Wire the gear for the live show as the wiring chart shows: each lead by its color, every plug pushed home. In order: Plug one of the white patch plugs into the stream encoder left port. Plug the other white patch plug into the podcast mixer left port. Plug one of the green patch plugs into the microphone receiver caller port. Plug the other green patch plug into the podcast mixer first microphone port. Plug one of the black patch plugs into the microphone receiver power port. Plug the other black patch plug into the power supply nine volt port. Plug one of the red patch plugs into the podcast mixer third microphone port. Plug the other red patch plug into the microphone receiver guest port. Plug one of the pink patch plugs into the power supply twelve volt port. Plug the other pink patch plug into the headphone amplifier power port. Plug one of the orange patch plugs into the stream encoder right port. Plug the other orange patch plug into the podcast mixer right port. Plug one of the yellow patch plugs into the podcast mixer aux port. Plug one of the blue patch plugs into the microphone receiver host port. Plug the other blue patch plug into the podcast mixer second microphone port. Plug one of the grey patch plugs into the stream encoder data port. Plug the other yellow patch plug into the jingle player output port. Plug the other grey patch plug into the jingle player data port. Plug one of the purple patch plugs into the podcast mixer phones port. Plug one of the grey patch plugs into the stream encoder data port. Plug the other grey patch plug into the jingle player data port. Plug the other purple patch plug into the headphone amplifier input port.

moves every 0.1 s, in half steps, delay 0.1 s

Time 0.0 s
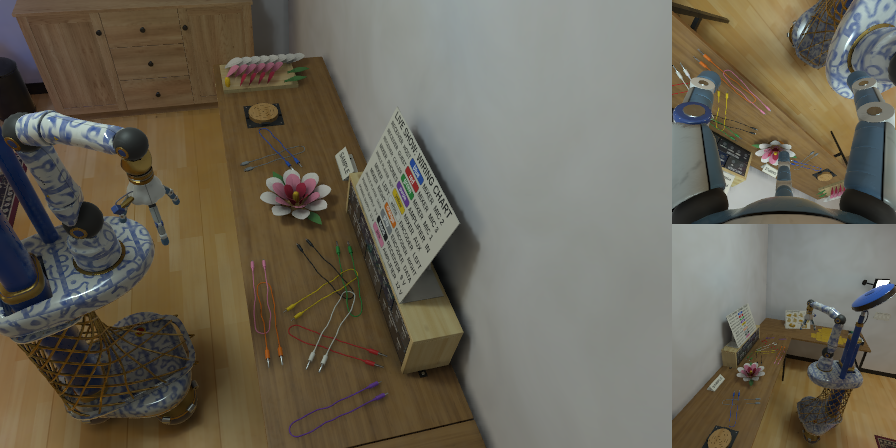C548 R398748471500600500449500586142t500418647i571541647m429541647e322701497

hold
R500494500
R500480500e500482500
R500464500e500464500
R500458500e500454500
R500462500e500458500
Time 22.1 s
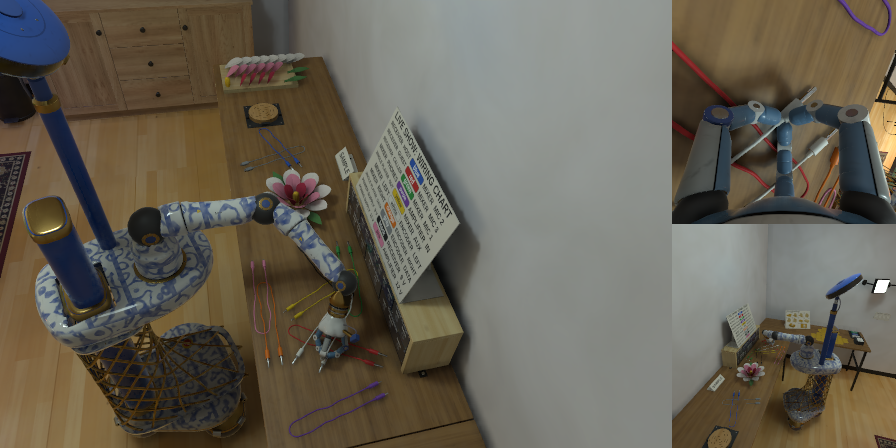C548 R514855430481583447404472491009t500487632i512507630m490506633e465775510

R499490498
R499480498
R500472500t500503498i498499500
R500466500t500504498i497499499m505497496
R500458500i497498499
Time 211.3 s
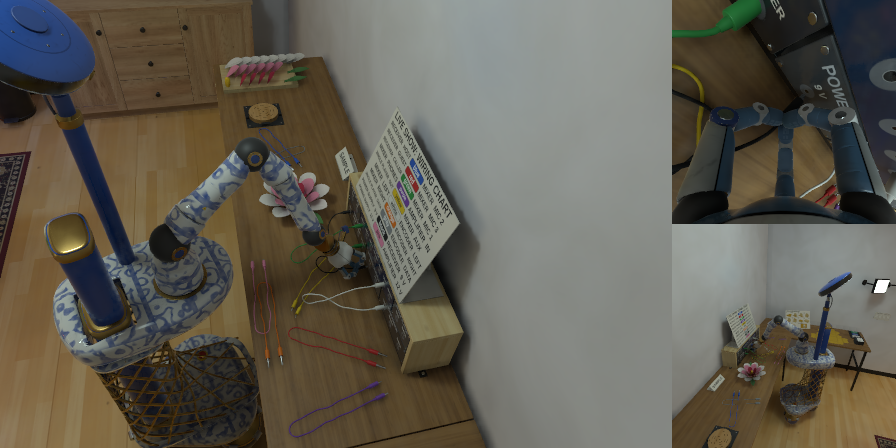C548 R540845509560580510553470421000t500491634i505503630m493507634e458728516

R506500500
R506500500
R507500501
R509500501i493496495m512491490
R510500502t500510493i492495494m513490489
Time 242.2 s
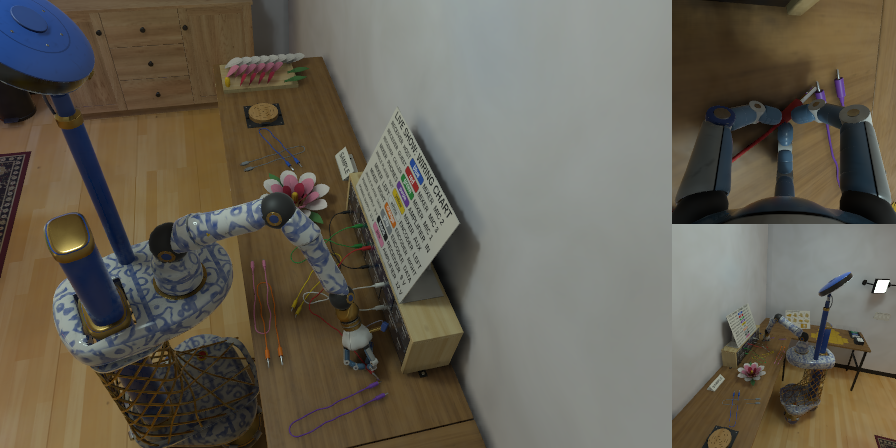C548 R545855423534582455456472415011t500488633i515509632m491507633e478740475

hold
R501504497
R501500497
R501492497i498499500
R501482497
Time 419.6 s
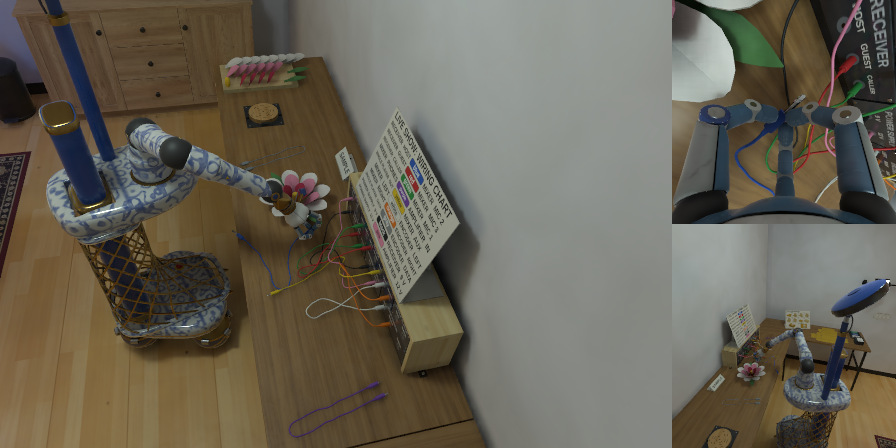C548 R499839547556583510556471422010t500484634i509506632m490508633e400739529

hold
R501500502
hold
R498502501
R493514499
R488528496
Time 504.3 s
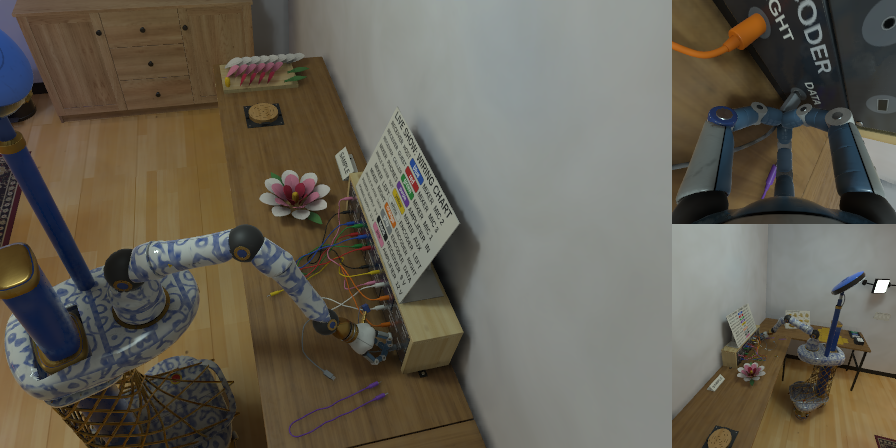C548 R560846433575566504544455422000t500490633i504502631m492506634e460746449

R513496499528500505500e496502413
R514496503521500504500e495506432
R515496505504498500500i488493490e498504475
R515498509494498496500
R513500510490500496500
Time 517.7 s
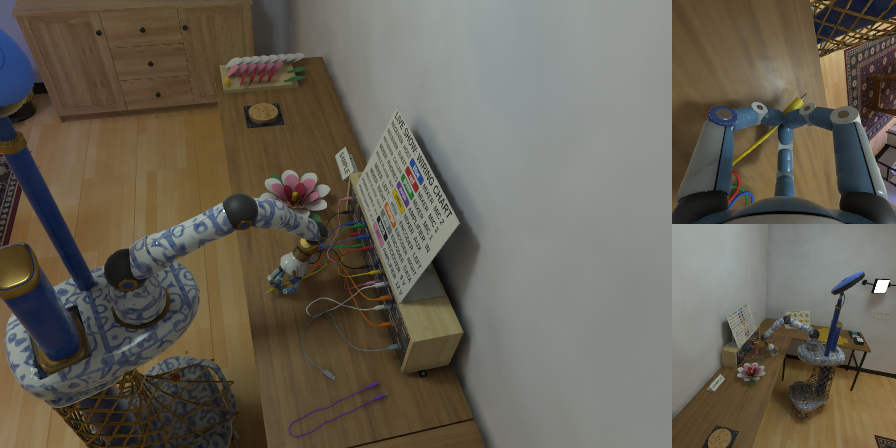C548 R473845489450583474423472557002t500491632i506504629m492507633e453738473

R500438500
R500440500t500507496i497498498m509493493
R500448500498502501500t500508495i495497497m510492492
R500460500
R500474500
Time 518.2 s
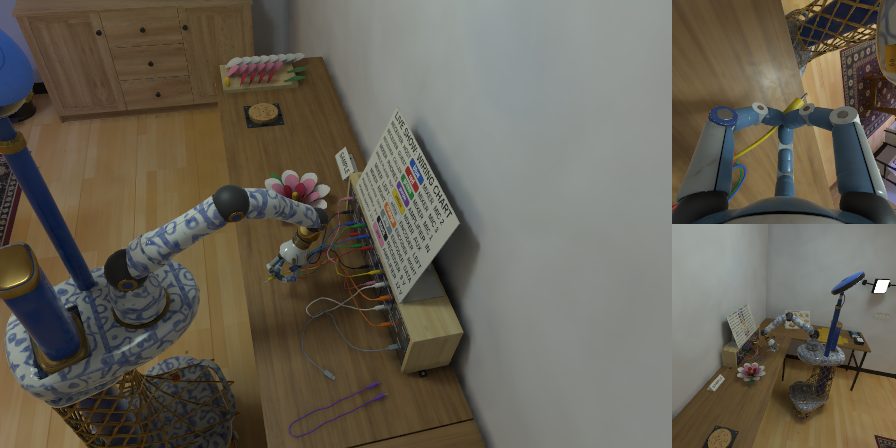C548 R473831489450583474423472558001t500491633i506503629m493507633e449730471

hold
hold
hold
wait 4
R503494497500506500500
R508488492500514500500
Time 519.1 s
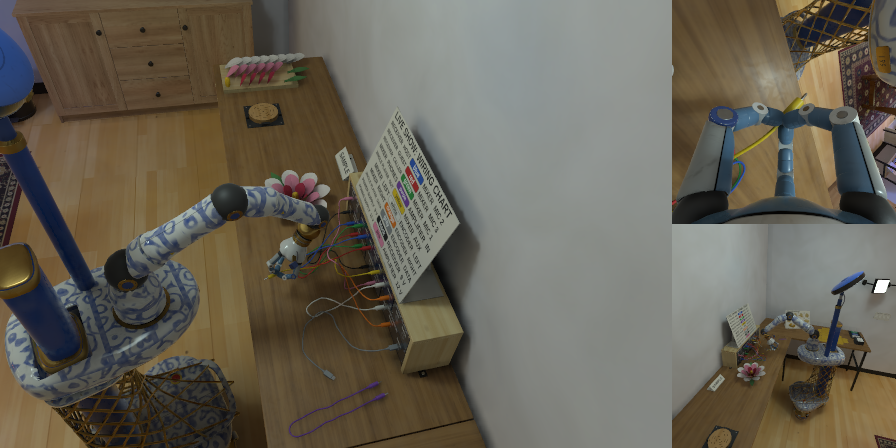C548 R473829489450583474424472558001t500491633i506503629m493507633e448729470

R513480486500524500500
R517476484501530502500
R518472481501534502500
R518472481501538502500
R520472481500538500500
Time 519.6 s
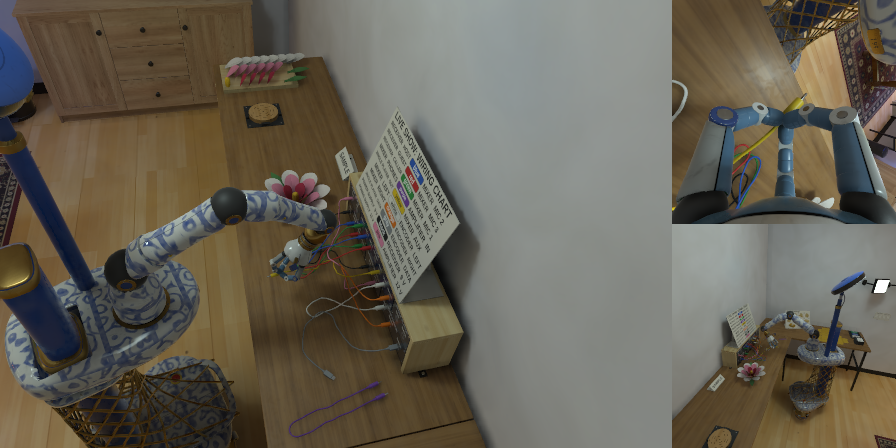C548 R477823485444582490444472578001t500491633i506503629m493507633e449727464

R522472480501538502500
R522472480499538503500
R520472481501538502500
R521474483501538502500
R520474481501538502500
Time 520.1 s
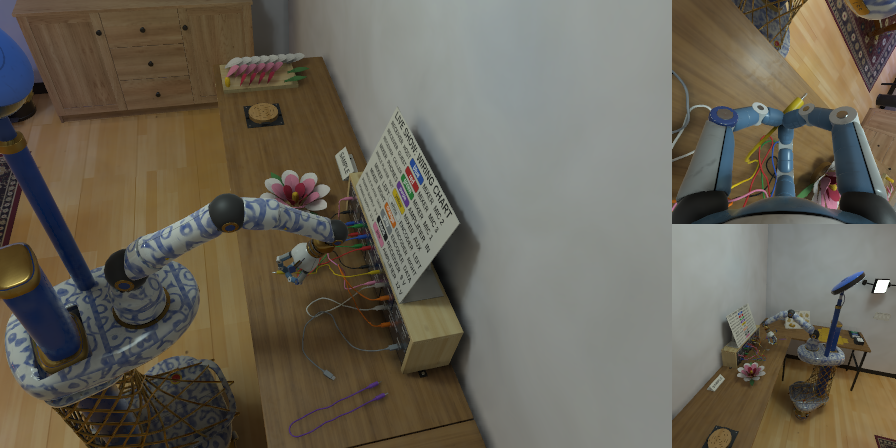C548 R482816482443582507470471591001t500491633i506503629m493507633e449726456

R522476480500538500500
R520476481500536500500
R521476483501538502500
R521478483501538502500
R522480480501538502500
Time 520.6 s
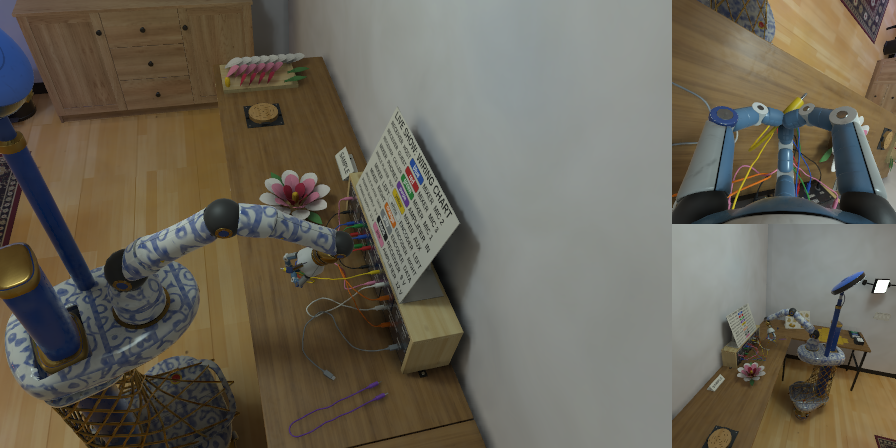C548 R488810477448581526503471596001t500491633i506503629m493507633e448723450

R520482481501538502500
R520482481502536499500
R520482481502536499500
R522484480500538500500
R522486480501538502500
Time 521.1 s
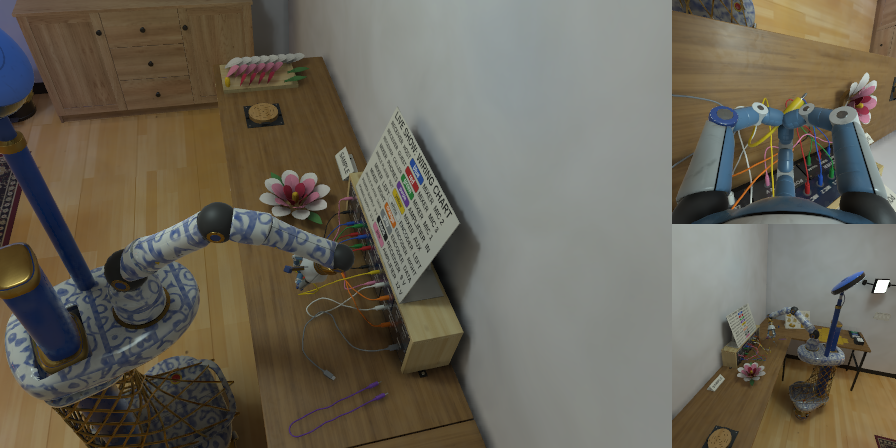C548 R495805472461581544538471588001t500491633i506503629m493507633e445720444

R523488482502538499500
R522490480502538499500
R520490481500538500500
R522492480500538500500
R521494483503538501500
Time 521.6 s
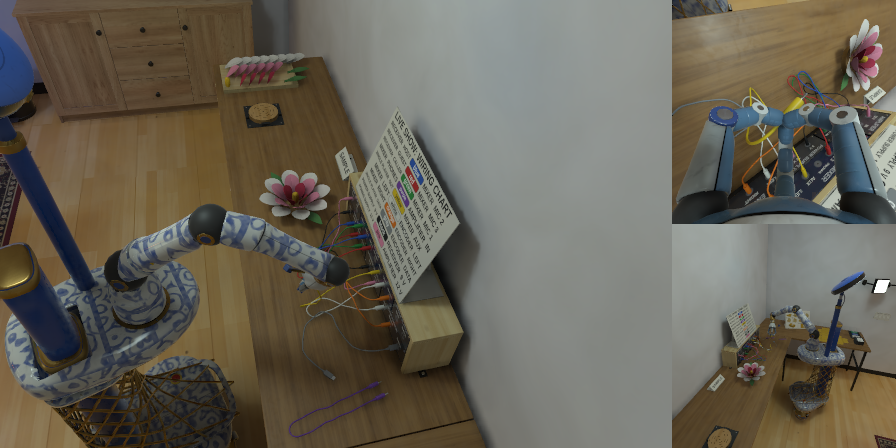C548 R500802468476580554564471571001t500491633i506503629m493507633e442716440

R522494480502538499500
R522496480502538499500
R522498480500538500500
R522500480500538500500e486486502
R520500481502538499500t500508494i494497496m511491490
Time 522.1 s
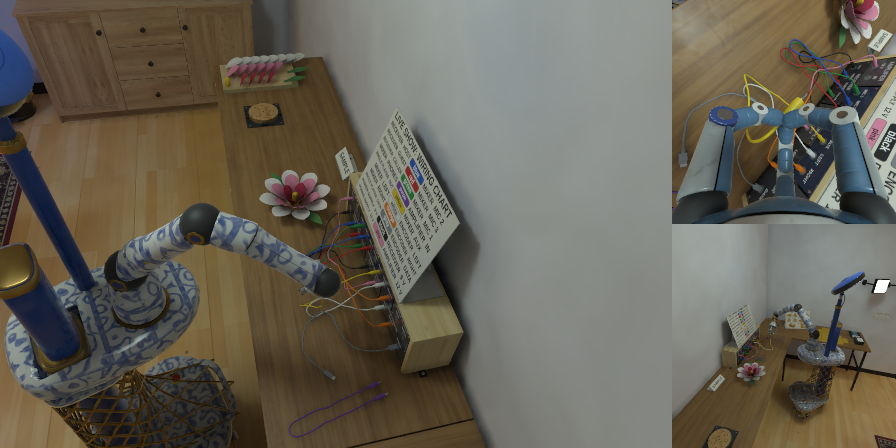C548 R507802463496580560584471546001t500491633i506503629m493507633e438713438

R520502481502538499500t500508495i495497497m510492492
R522502480500538500500
R522506480500538500500m510491491
R522506480500538500500t500509494i494496496m511491490
R522506480499538498500t500510493i493496495m513490489
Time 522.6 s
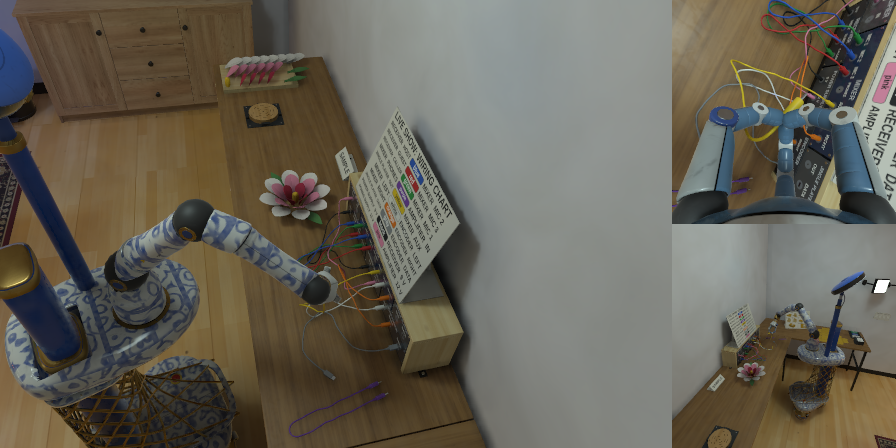C548 R513803458516579559595470514001t500491633i506503630m493507634e435710438

R520508481501538497500t500508494i494497496m511491491
R520510481502538499500t500509494m511491490
R522510480500538500500m511491491
R522512480500538500500
R523514482499538498500m512491490
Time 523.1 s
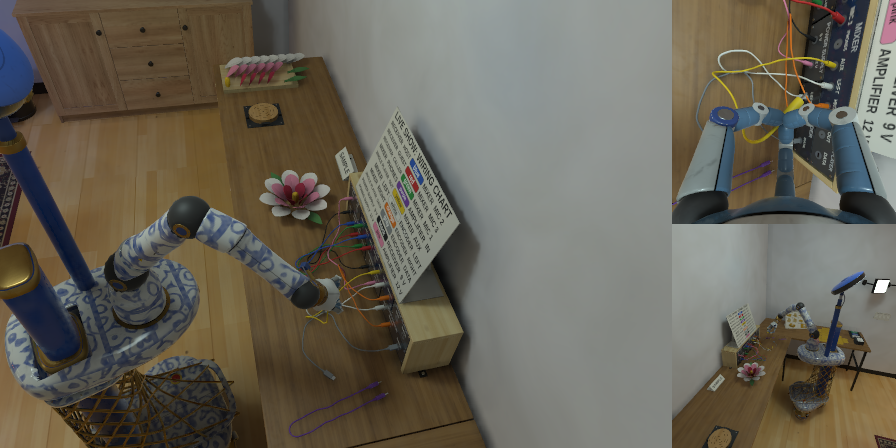C548 R519805452535579550594470481001t500492633i506504630m493507634e433708438

R523514482499538498500t500510493i492495494m513490488
R520514481499538498500t500509493i493496495m512490489
R520514481499538498500t500510493i492495494m513490488
R520516481502538499500t500511492i491495493m514489487
R522518480502538499500t500510493i492495494m513490488
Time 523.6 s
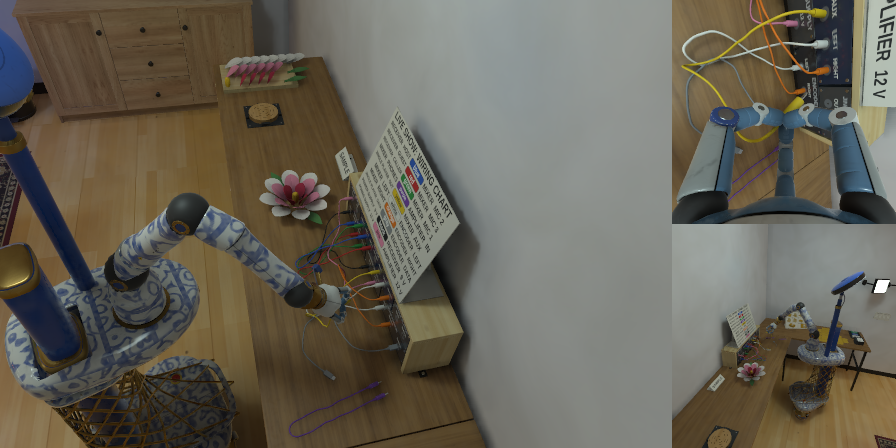C548 R526809447551579535581469451001t500492633i506504630m493507634e433708440

R523518482499538498500t500511492i491495493m514489487
R527520482499538498500i490494492m515488486
R535524485499536498500
R549530492500530500500
R562536502500520500500
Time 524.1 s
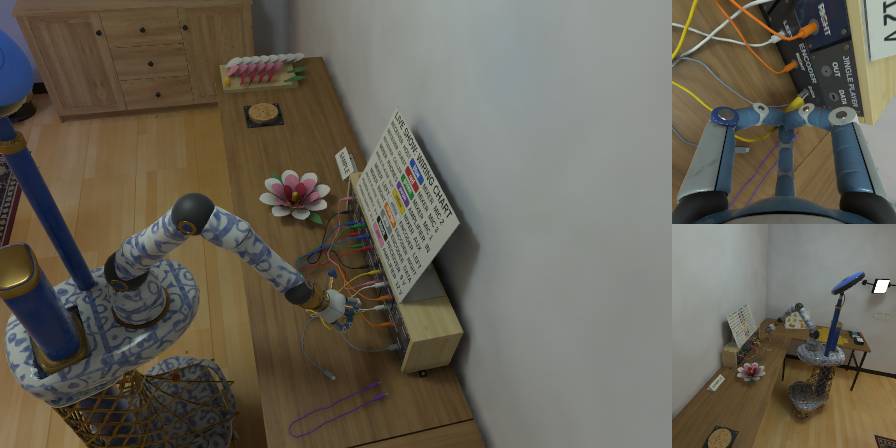C548 R533815441560578517561469427000t500492633i506503630m493507634e438712442

R567538511499510498500
R565534514
R554526514
R540518512
R523510508
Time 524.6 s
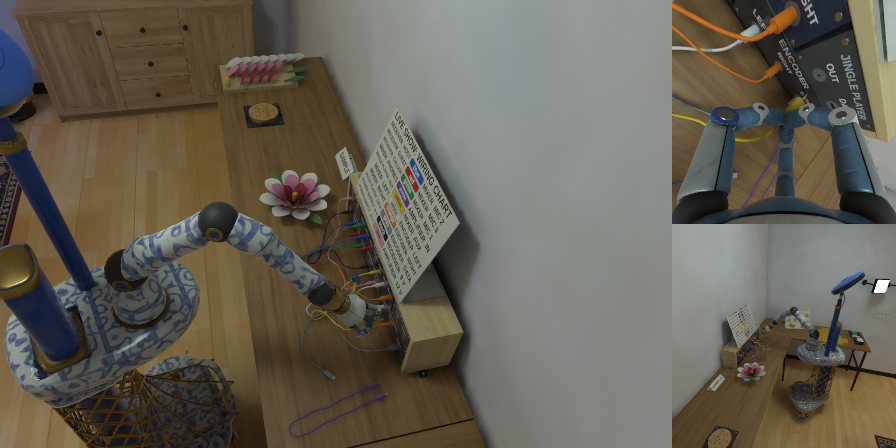C548 R549824444561578513555469423000t500492633i506503630m493507634e449724448

Rt500510493i492495494m513490488
Rt500509494i494496496m511491490
hold
R502500499
R504500500499502503500
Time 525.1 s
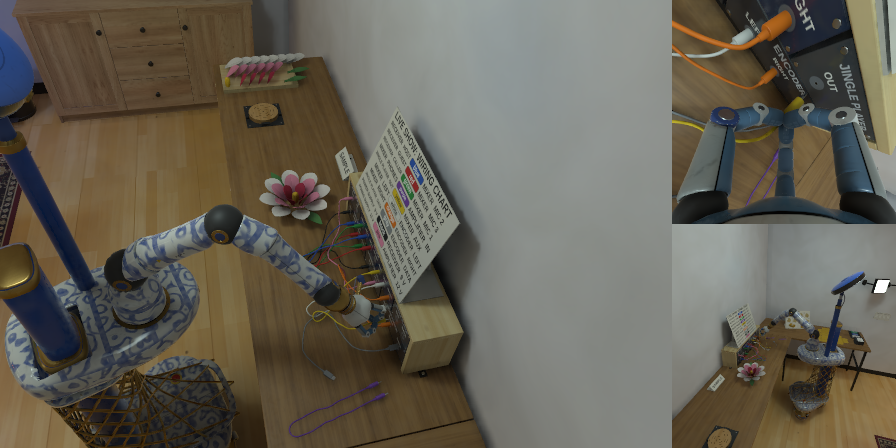C548 R550825444562578513555469423001t500492634i506504630m493507634e449725448

R510498502498502505500
R513498505498502505500
R512500502498502505500
R512498502498502505500
R512498502498502505500
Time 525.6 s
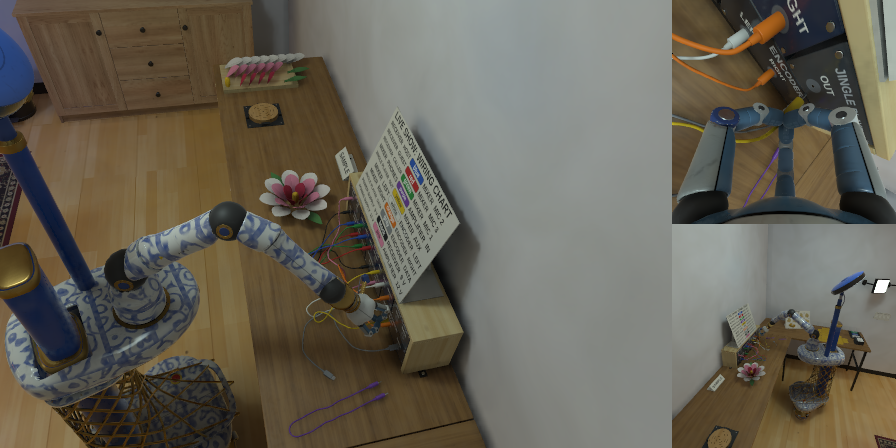C548 R553825444558580511555470422001t500492634i506504630m493507634e451728455

R510498504499502503500
R507500501
R507500501
R507502501
R507502501
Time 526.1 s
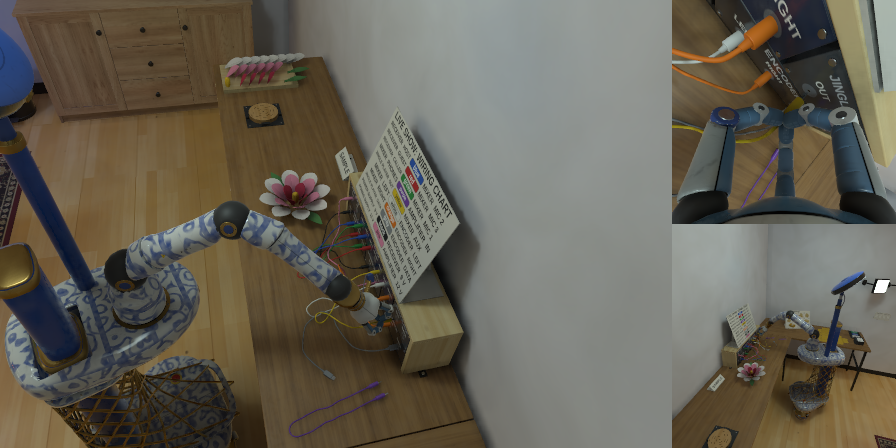C548 R555825445557581510555471422001t500492634i506504630m493507634e452731457

R506500500
R509498501t500509493i493496495m512490489
R514500503t500510492i492495494m513490488
R517500504t500512492i491495493m515489487
R517500504t500513491i491495492m516489486
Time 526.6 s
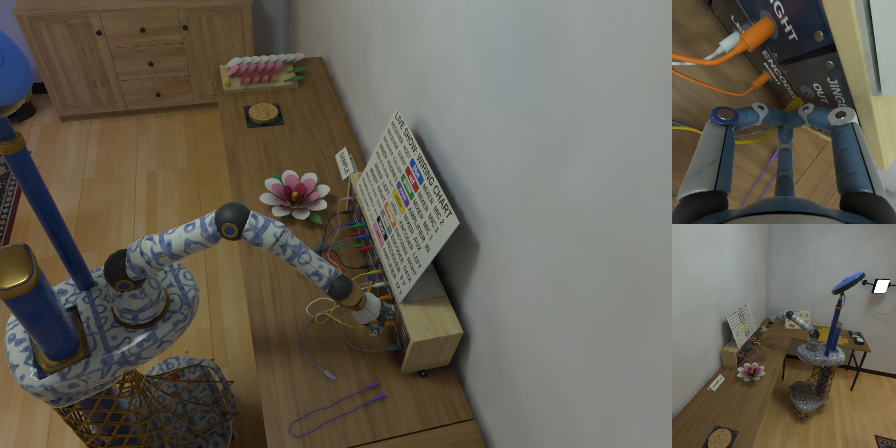C548 R557824445557581510555471422001t500491633i505503630m493506634e453732457

R512502504t500511492i492495493m514490487
R510500502t500512491i491495492m515489486
R512500502
R514500503
R514502503
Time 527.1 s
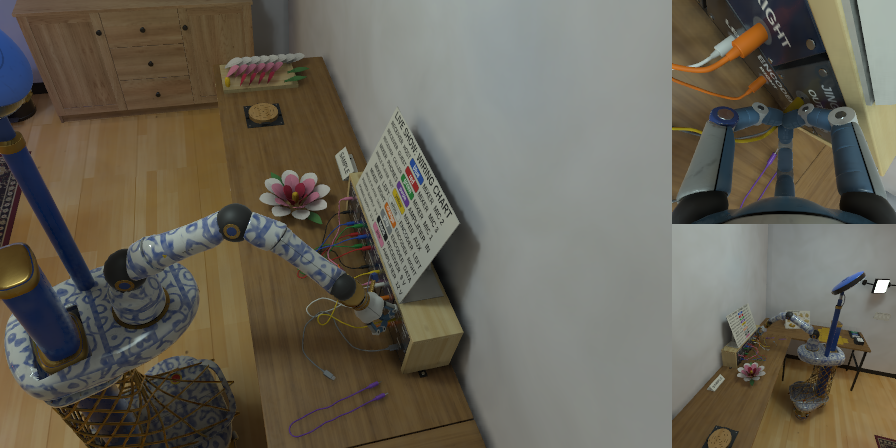C548 R558825446557582510555471422001t500491633i505503630m493507634e454734457

R517502504
R514502503
R514500503
R514502503
hold
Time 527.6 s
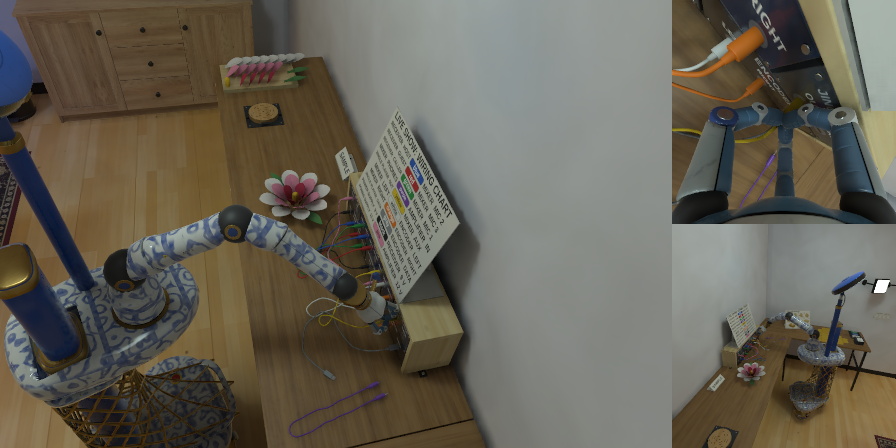C548 R559825446557581510555471422001t500491633i505503630m492506634e455735458

hold
hold
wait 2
R506502500t500510494i493496495m513490489
R500502500t500495505i507504507m498499502
R497502499t500474512i525515514m476512511
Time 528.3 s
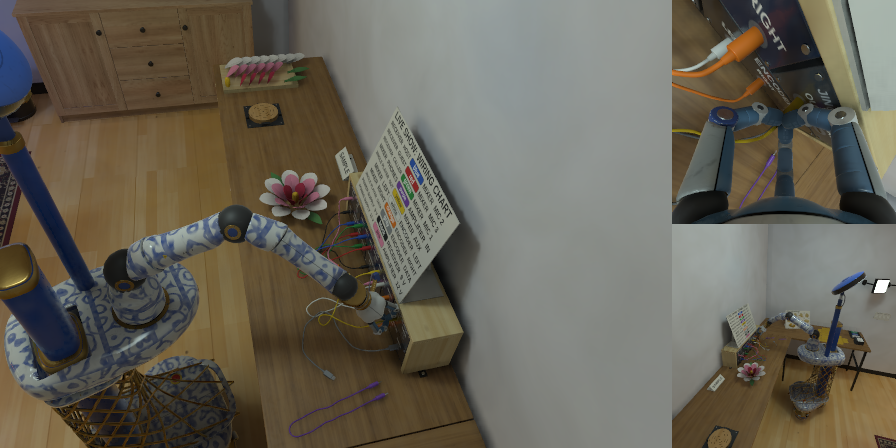C548 R559825446557581510555471422001t500491633i505503630m492506634e454734457

R497502499t500462513i534520516m468517512
R488496496t500468508i537522514m469517509
R473484492t500484502i535521508m483509503
R449468487501500502500i534519503
R428458483i527515499m498501500
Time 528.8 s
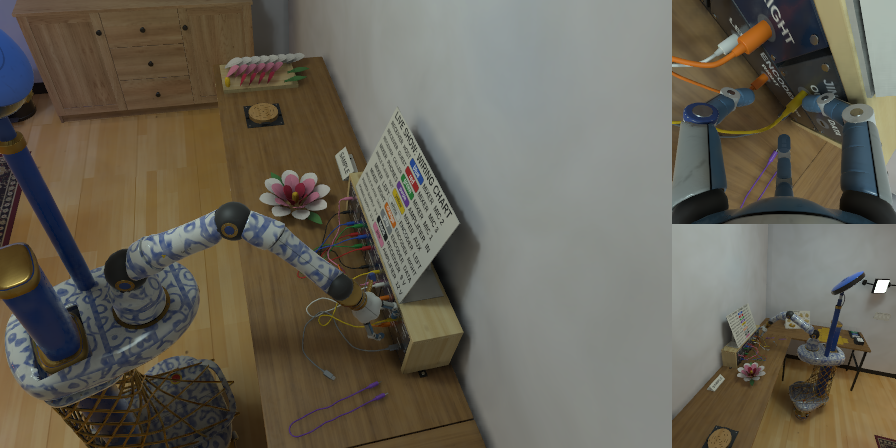C548 R554823445558581510555470422076t500453648i539523647m459523647e450726455

R411456479500504504500i507504499e442424496
R405458475500510506500i491495500e436428503
R411472474500520504500i487492501e441440510
R421486472500530504500i489494500
R433500476501536502500
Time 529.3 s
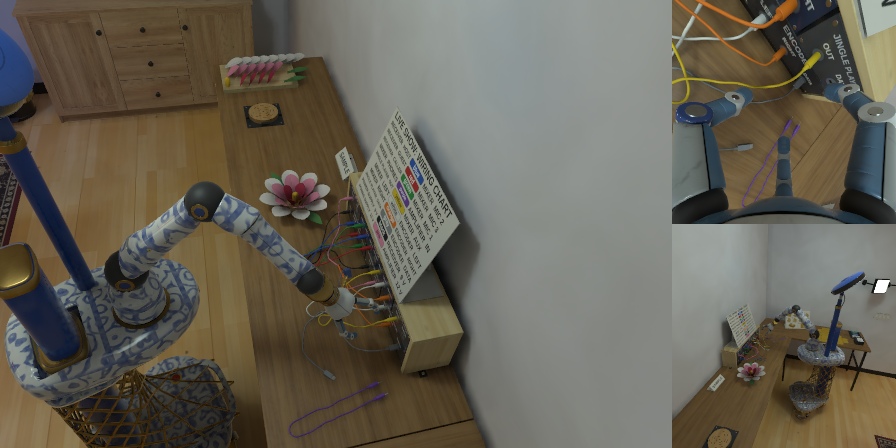C548 R532813439557582504547471417083t500453647i546526647m458524647e435709455

R441510477501538502500
R442520476499540503500
R443526478499538503500
R443536478499538503500
R444546476501538502500
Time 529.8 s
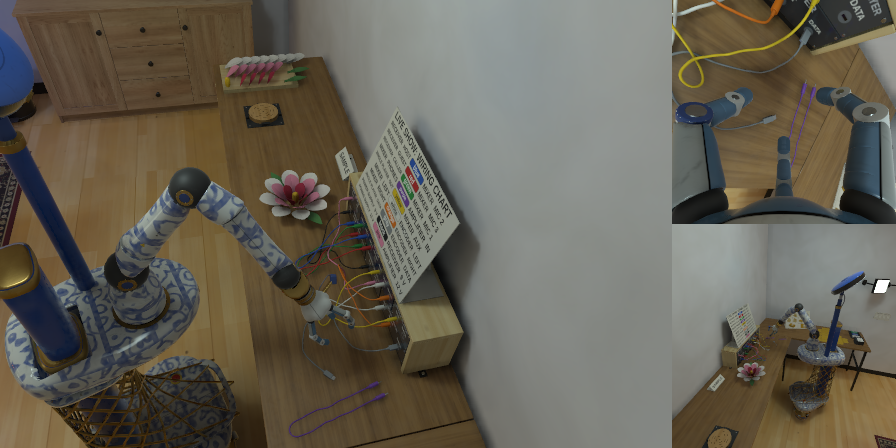C548 R515818431554583483513472405080t500452647i542524647m458524647e429705459

R446554475498540501500
R450560473498536501500
R472572475500528500500
R497576473500520500500
R513562475
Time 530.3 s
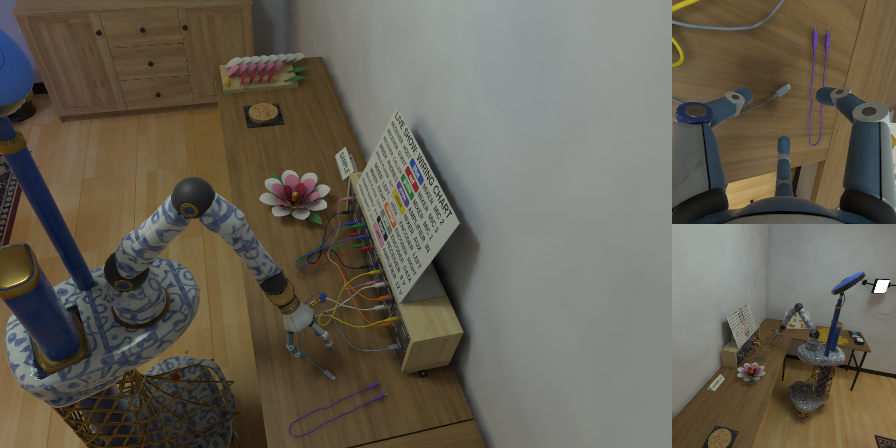C548 R506832425548582469487472405080t500452647i542524647m458524647e438711449

R515540485
R510520494
hold
hold
hold
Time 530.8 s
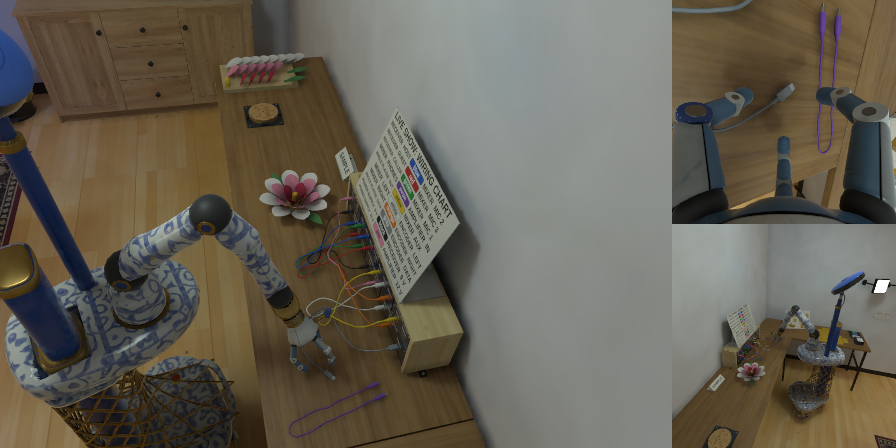C548 R509840422547583468485472405080t500452647i542524647m458524647e442716447

hold
R504504494500502500500t500503500i498498500m502499500
R511510489500504500500t500508495i493496495m507496495
R513514486500504500500t500511490i490494490m511494490
R514514487500504500500t500511488i489494488m511494488
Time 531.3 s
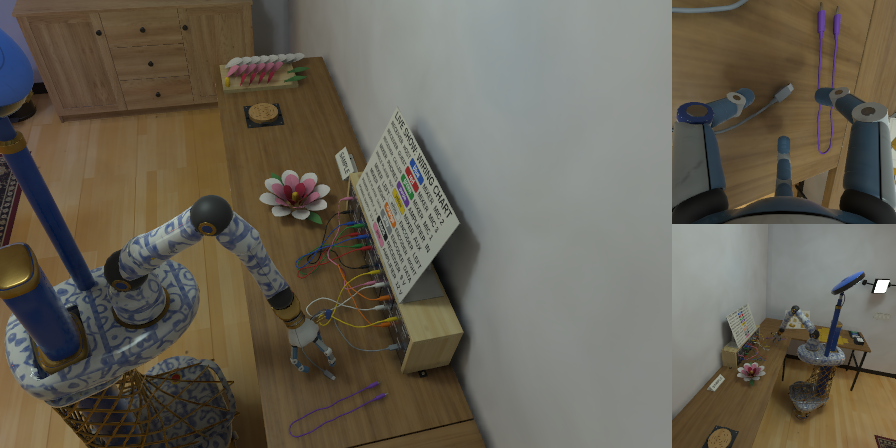C548 R510841421546582467484472406068t500458644i537521644m463521644e444718447

R512514488500504500500t500512491i489494491m510494491
R511514491500504500500i490494495m509495495
R510514492i491495498m509495498
R510512492500502500500i495497499m506497499
R508512492t500502499i497498499m504498499
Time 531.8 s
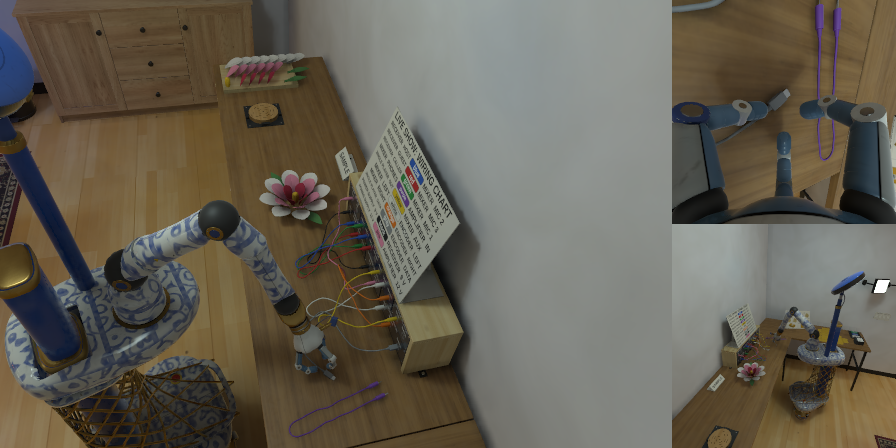C548 R513845418545583466481472406035t500473633i521512633m478513633e447722447

R504512494500502500500t500505500i498499500
R503514497t500501499i496497498m504497498
R502514499t500502500i499500500m500499500
R502514499t500502499i498499499m503498499
R499512498t500506497i494496496m507496496
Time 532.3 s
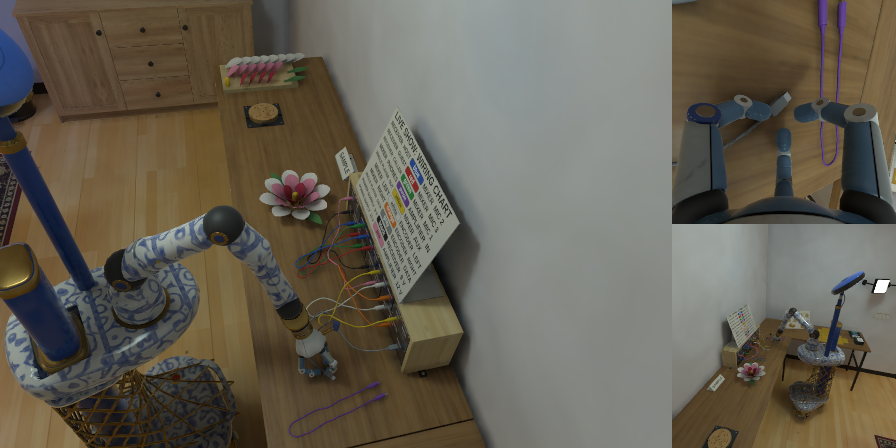C548 R514849417544583465480472406027t500476632i518510632m482510632e449725446

R500514500t500501500i500499500m501500500
R500514500t500500502i503502502m497502502
Rt500499502i504503503
hold
hold
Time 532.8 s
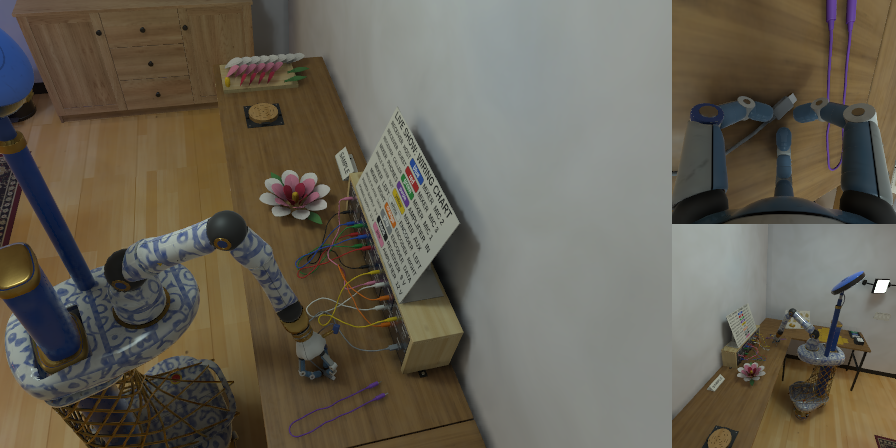C548 R514852417544583465480472406027t500478633i518511633m481511633e450727445

hold
R500500500
R500504500
R500508500
R500510500
R500510500
R500508500
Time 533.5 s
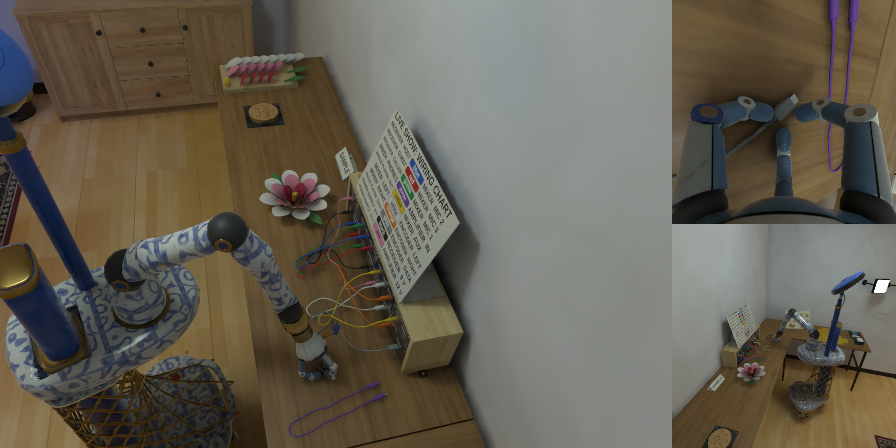C548 R514854417544583465480472406027t500478633i518511633m481511633e451728444

R500508500
R498510501
R500500500m499500500
hold
hold
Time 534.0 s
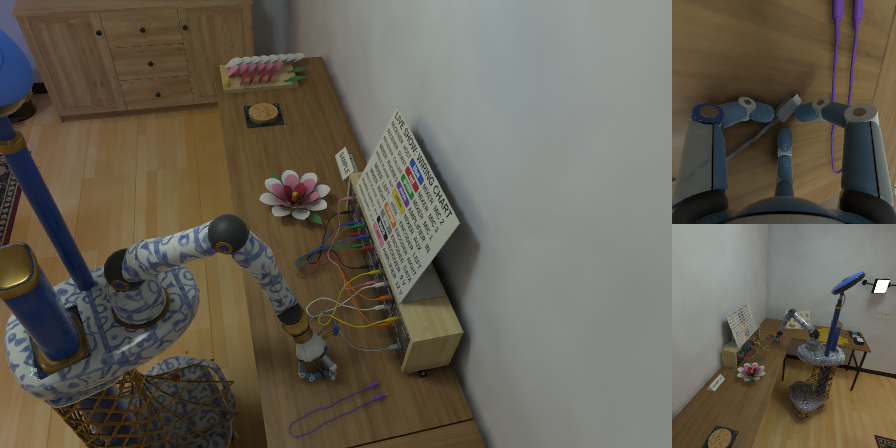C548 R514854417544583466480472406027t500479632i518511633m482511632e452729444

Rt500499500
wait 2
R498502501t500502501i498498500m502499500
R498506501t500505500i496497500m504498500
R500508500
Rt500504500i496498500m504497500
R501508497t500504500i496498500m504497500
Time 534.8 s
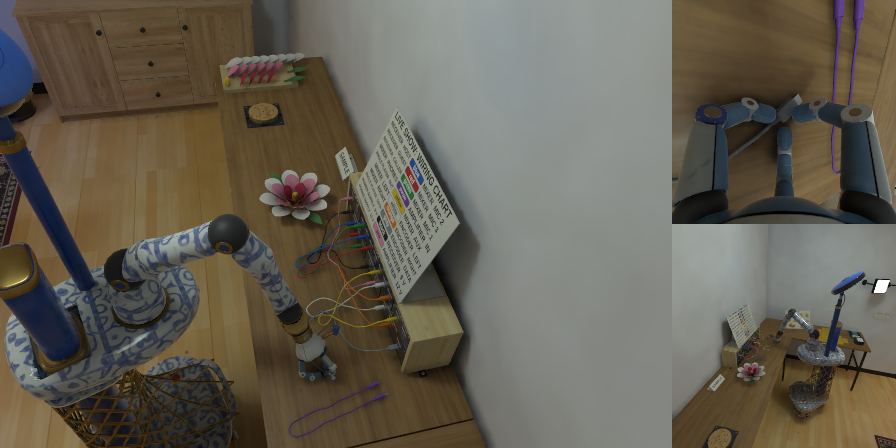C548 R514855417545583466480472406018t500483632i515508633m485510632e452729443

R501510497i496498500m503497500
Rt500504500i496498500m503497500
R500510496t500504501i495498500m503497501
Rt500504501i496497500m503496501
Rt500504501i496497500m503496501
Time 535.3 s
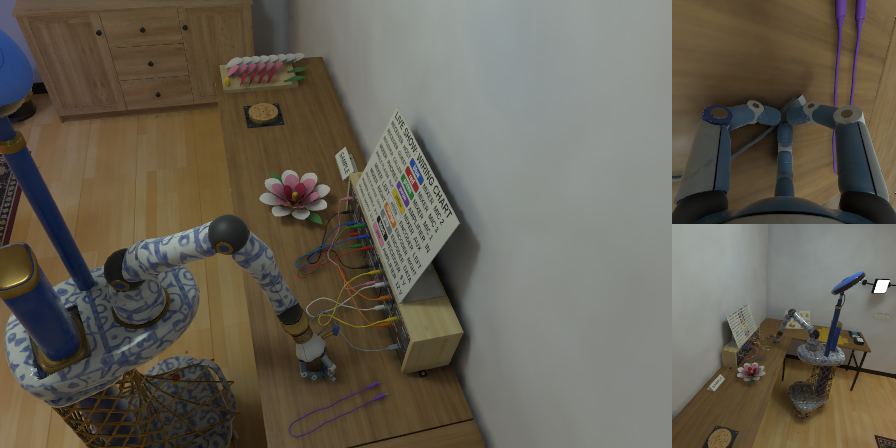C548 R514855417544583466480472406006t500488632i509506633m491507632e452729443

Rt500501499i497498498m501498498
Rt500503497i494497496m503496496
R501506497t500504497i493496496m505495496
R501500497
R502492499t500505497i494497497m506495496
R502482499
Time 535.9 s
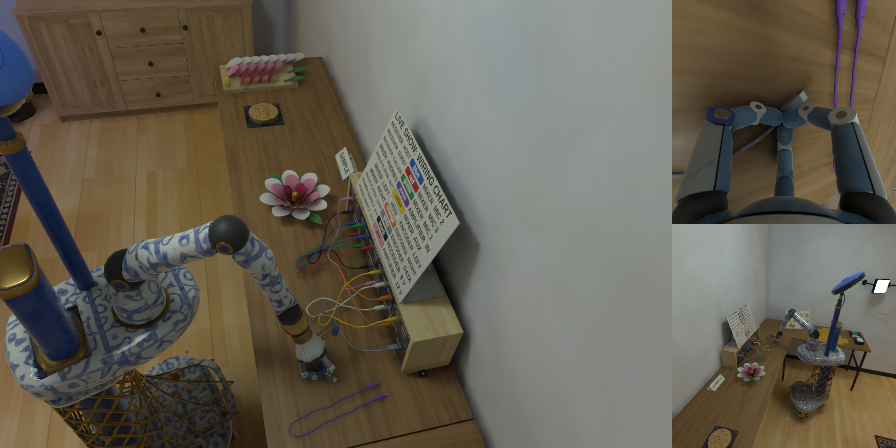C548 R514855417544583466480472406001t500489633i505503631m492506632e452729444

R500472500t500506497i495498497m506495495
R500466500t500507496i495497496m507494494
R500458500i494497496m508494494
R500452500t500508495i493496495m509493493
R500442500
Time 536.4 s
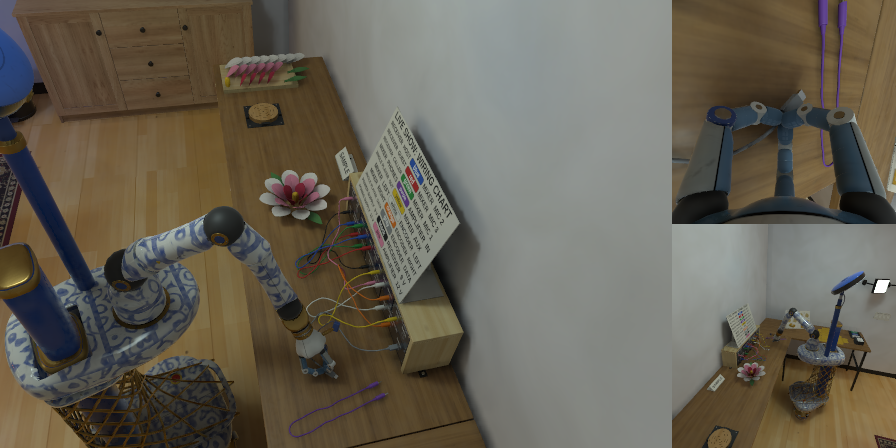C548 R514845417545583466480472406001t500490633i505502631m492506633e447722448

R500438500e470464543
R500440500t500509494i492496494m510492492e469468535
R500446500t500508494
R500462500500500500500
R499476498
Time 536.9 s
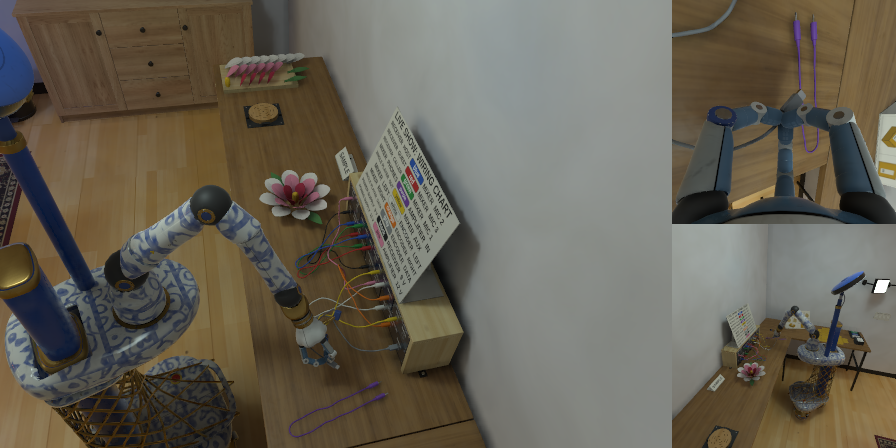C548 R514831417545583466480472406001t500490633i505502631m493506633e439714453

R499488498
hold
hold
hold
R507486501499494498500
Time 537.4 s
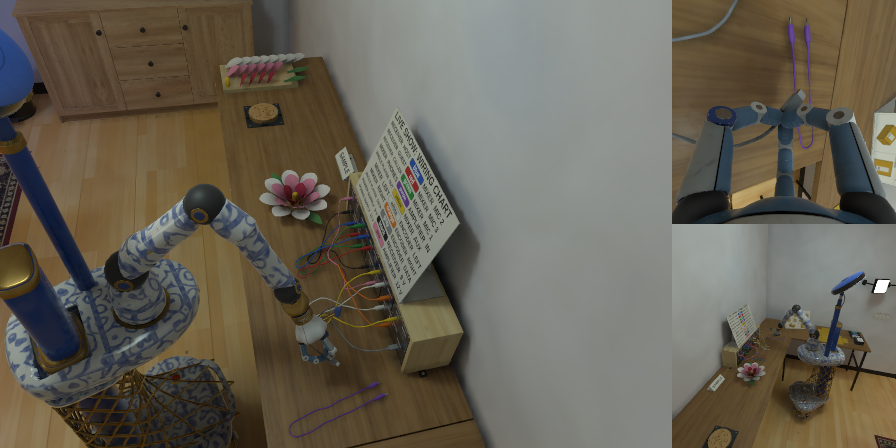C548 R514829417544583466480472406001t500490633i505502631m493506633e438712452

R515470505501486497500
R523452508501476497500
R530440509500468496500t500509494
R534436509500464496500
R534442509502462495500t500510493i491495492m511491490
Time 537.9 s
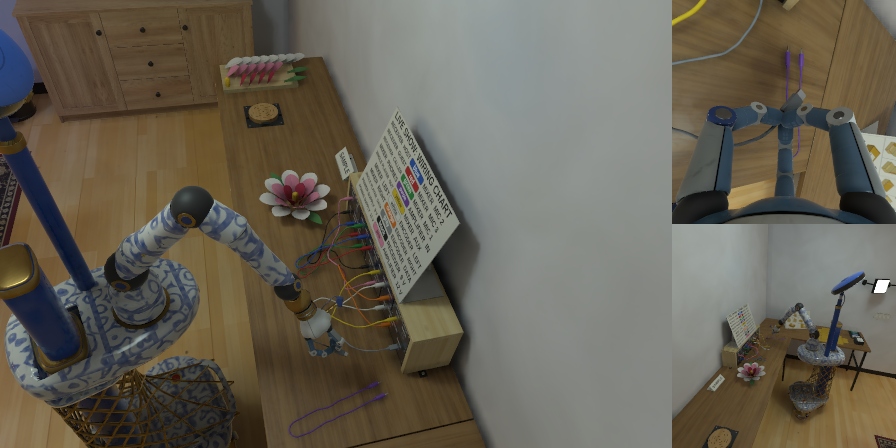C548 R521817419553582477500472404001t500490633i505502631m493506633e432707441

R536452509502460495500t500509494i492496494m510492492
R537470511502460495500t500510493i490495492m511491490
R537488511503462497500t500511492i489494491m513490489
R539502510505462496500
R543518510505460496500
